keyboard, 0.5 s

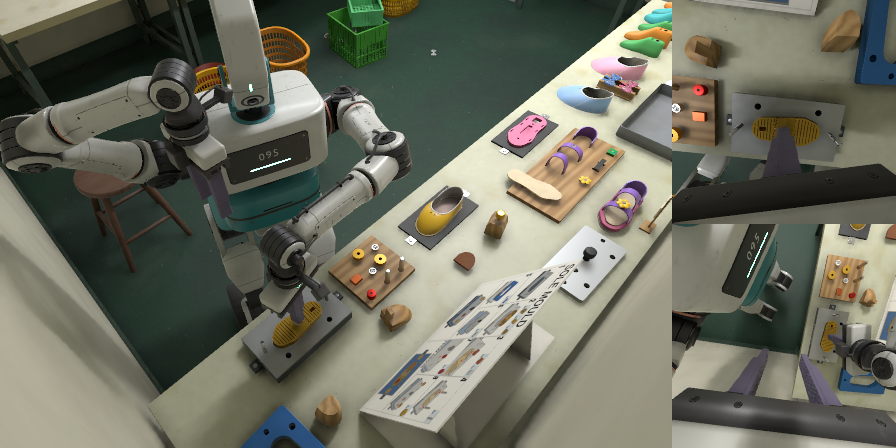R -258 646 590, 0 100 0, 70 0 -72, 57. L -116 888 468, 0 100 1, -52 1 -85, 0. Base. Camera 954, -3 77 63, 100 4 0

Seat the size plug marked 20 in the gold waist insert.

L> a1 f13 w1
